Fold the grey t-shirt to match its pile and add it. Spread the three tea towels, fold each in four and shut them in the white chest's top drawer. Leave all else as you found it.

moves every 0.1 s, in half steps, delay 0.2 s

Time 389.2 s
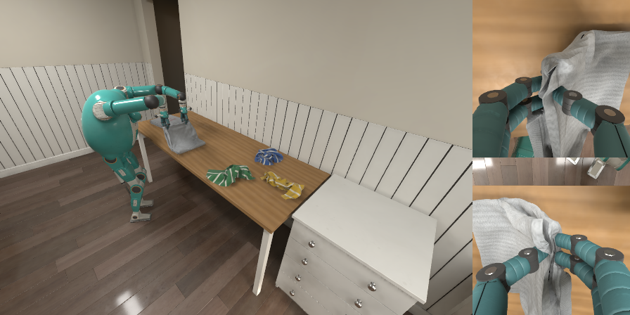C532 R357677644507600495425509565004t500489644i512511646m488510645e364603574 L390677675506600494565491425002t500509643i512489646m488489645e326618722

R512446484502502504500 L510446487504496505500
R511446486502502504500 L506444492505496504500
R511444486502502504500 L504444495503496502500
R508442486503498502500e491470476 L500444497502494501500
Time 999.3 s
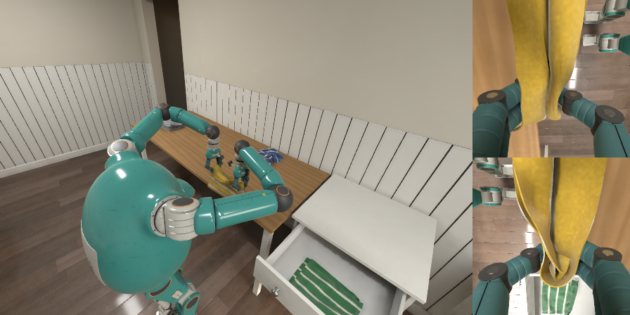C532 R513669443500600500563500578002t500492643i512508645m488512646e546623377 L477670479500600499424500435003t500509644i512489645m488489645e408596507

B500491500
B500489500
B500488500
B500486500
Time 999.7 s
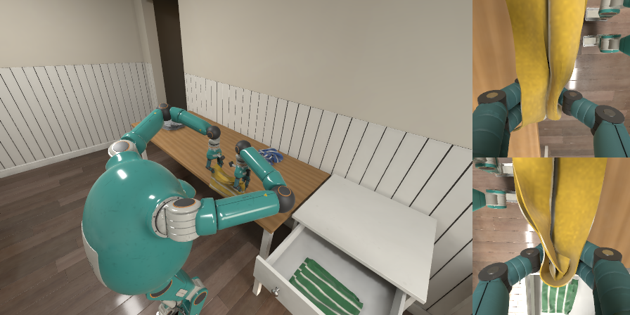C532 R516669441501600500563500578002t500492643i512508645m488512646e549623375 L479670477500600499424500435003t500509644i512489645m488489645e411596504

B500483500
B500481500
B500479500
B500477500
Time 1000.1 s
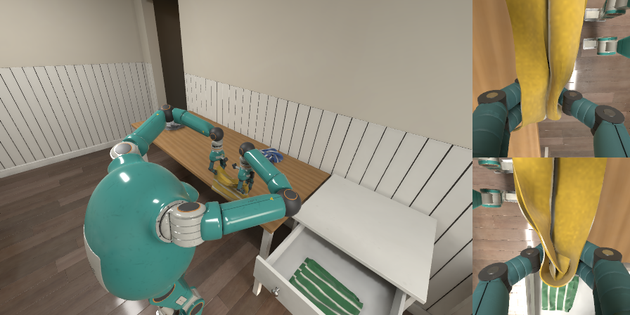C532 R521669436501600500563500578002t500492643i512508645m488512646e554623370 L484670472500600499424500435003t500509644i512489645m488489645e416596500

B500476500
B500474500
B500472500
B500470501
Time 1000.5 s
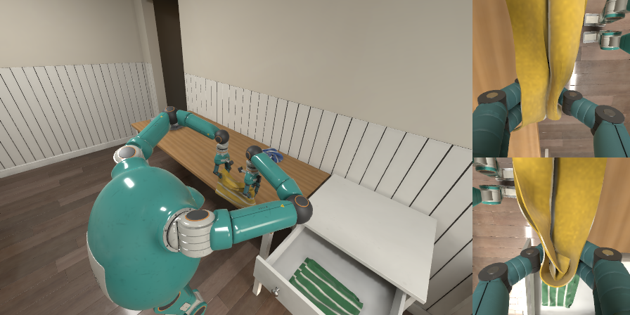C532 R527669430501600500563500578002t500492643i512508645m488512646e559623364 L490670466500600499424500435003t500509644i512489645m488489645e421596494

B500469501
B500468500
B500466500
B501465500
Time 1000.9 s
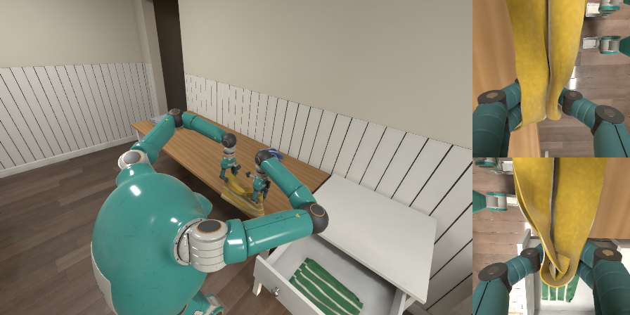C532 R537669421501600500563500578002t500492643i512508645m488512646e568623356 L500670457500600499424500435003t500509644i512489645m488489645e430596485

B501464500
B500463500
B500462500
B500461500
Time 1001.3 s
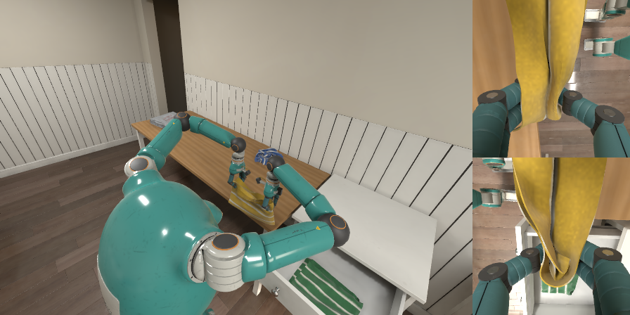C532 R550669409500600500563500578002t500492643i512508645m488512646e582623342 L512670445500600499424499435003t500509644i512489645m488489645e444596472

B500461500
B500460501
B500460501
B500460500
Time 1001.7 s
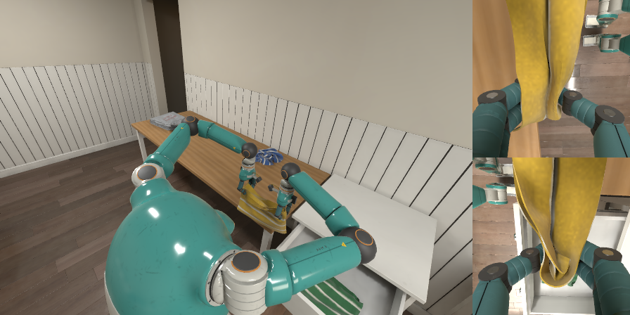C532 R562669397501600500563500578002t500492643i512508645m488512646e595623331 L525670433500600499424500434003t500509644i512489645m488489645e456596460

B500460500
B500460500
B500459500
B500460500
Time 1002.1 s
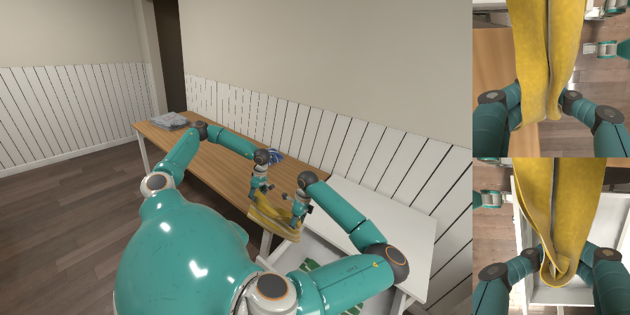C532 R573669387501600500563500578002t500492643i512508645m488512646e604623322 L536670422500600499425500434003t500509644i512489645m488489645e466596451

B500460500
B500461500
B501462501
B501462501
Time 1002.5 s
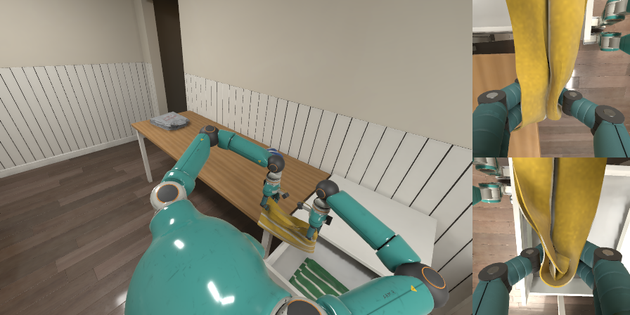C532 R585669374500600500563500578002t500492643i512508645m488512646e617623309 L548670410500600499424500434003t500509644i512489645m488489645e478596439

B500463500
B500465500
B500466500
B500467500
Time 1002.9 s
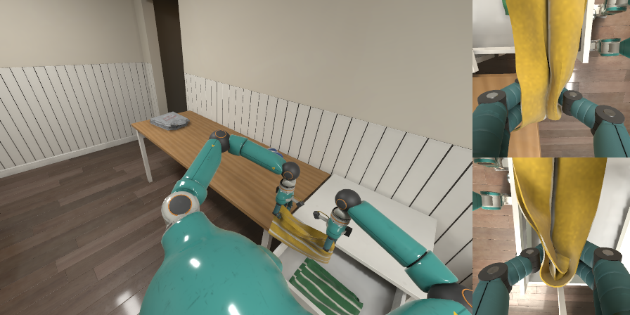C532 R599669362500600500563500578002t500492643i512508645m488512646e631623296 L561670397500600499425499434003t500509644i512489645m488489645e493596425

B500468500
B500470500
B500472500
B500473500
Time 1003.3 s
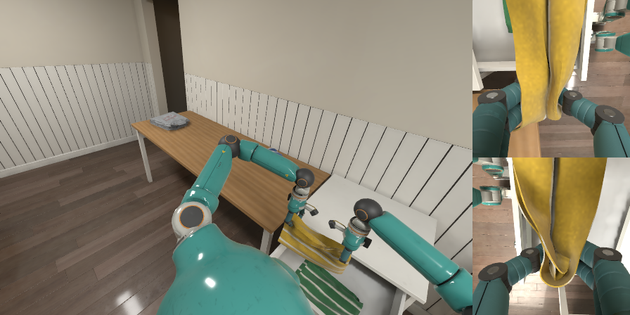C532 R609669352500600500563500578002t500492643i512508645m488512646e642623286 L571670388500600499425499434003t500509644i512489645m488489645e503596415

B500475501
B500477501
B500479500
B500480500
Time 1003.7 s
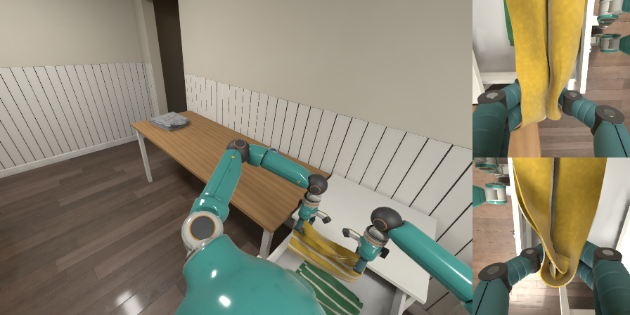C532 R616669346500600500563500578002t500492643i512508645m488512646e648623280 L578670381500600499425500434003t500509644i512489645m488489645e509596409

B500482500
B500485500
B500487500
B500489500
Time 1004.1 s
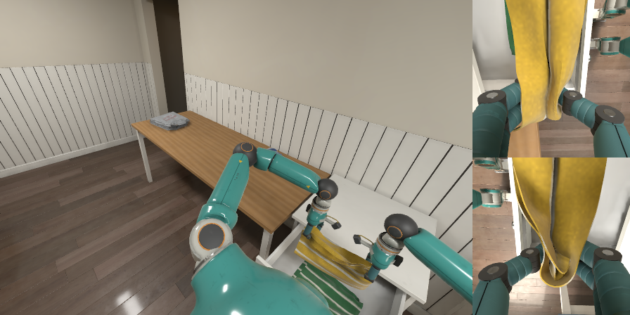C532 R622669340500600500563500578002t500492643i512508645m488512646e654623274 L584670375500600499425500434003t500509644i512489645m488489645e515596403

B500491500
B500494500
B500496500
hold
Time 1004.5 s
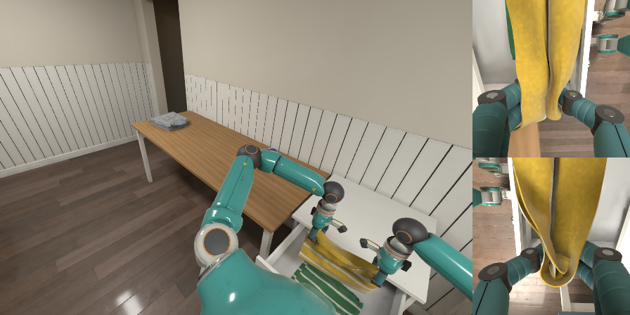C532 R625669336500600500563500578002t500492643i512508645m488512646e658623270 L588670372500600499425500434003t500509644i512489645m488489645e519596399

hold
hold
E500505
E500521
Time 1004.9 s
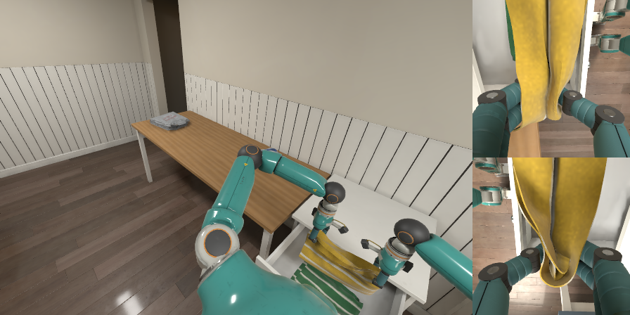C532 R625669336500600500563500578002t500492643i512508645m488512646e658623270 L588670372500600499425500434003t500509644i512489645m488489645e519596399

E500539
E500546
E500535
hold
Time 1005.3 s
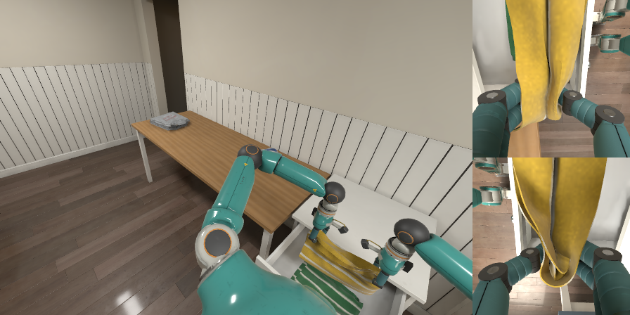C532 R625669336500600500563500578002t500492643i512508645m488512646e658623270 L588670372500600499425500434003t500509644i512489645m488489645e519596399

hold
hold
hold
hold
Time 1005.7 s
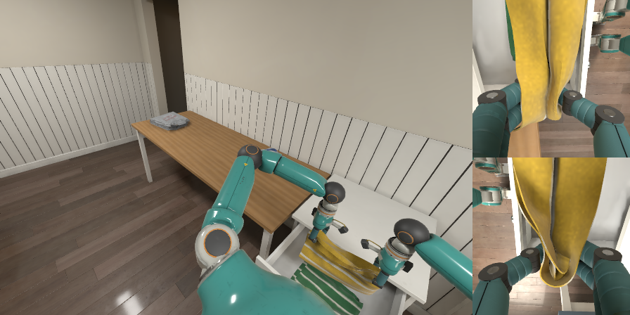C532 R625669336501600500563500578002t500492643i512508645m488512646e658623270 L588670372500600499425500434003t500509644i512489645m488489645e519596399

hold
R496504496 L497504497
R493508493501500499500 L496508496501500499500
R490518490 L493518493
R489528488 L493526490
R488536484 L493534490
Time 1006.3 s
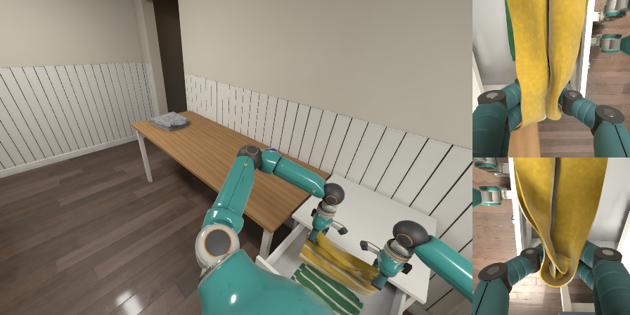C532 R624671335501600500563499578002t500492643i512508645m488512646e659624269 L587672371501600500425501434003t500509644i512489645m488489645e519597399

R488538484 L493536490
R488538487 L492538491
R489540488 L493538493
R490540490 L493540493
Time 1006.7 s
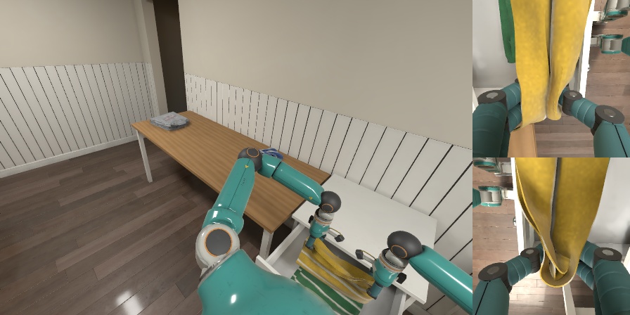C532 R621679332501600500563499578002t500492643i512508645m488512646e659628267 L585679369500600500425500434003t500509644i512489645m488489645e520600400

R490540490501502501500 L493540493
R492540491 L496538496
R495540491 L496540496
R493542493 L496542496e510516499
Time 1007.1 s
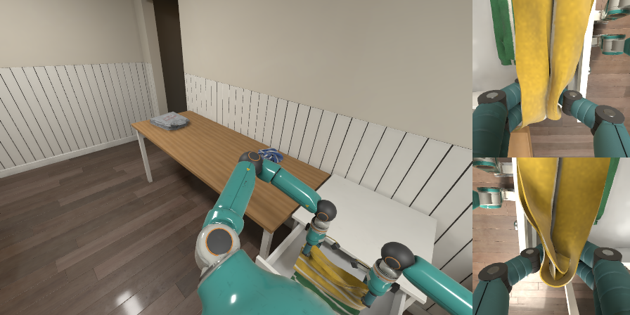C532 R619688330501600501563499577002t500492643i512508645m488512646e659633265 L584688367501600500425500434003t500509644i512489645m488489645e521605401

R493542493 L496542496
R494544494 L497542497501500499500
R494544494 L497546497
R496544496 L499544499
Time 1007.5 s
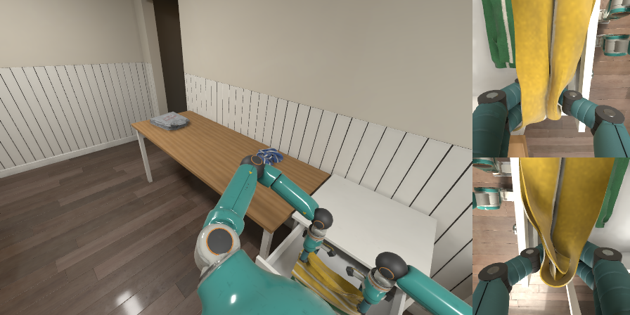C532 R618697328500600501563499577002t500492643i512508645m488512646e658639264 L583697366501600500425501434003t500509644i512489645m488489645e523609401

R497540497 L499540499
R500538500499500501500 L499538501
R506536506 L506536506499500501500
R514532514497500503500 L514532514497500503500
